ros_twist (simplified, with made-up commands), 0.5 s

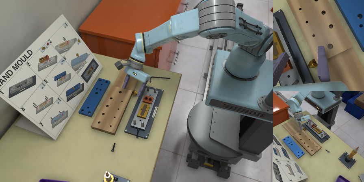R 526 313 808, 20 63 -75, 96 -29 1, 64. Camera 289 852 1520, 21 -58 -79, -95 -33 -1

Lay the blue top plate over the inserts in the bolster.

twist: {linear: {x: 0.200, y: 0.063, z: -0.031}, angular: {x: -0.12, y: 0.04, z: 0.37}}
gripper: {position: 0.064}
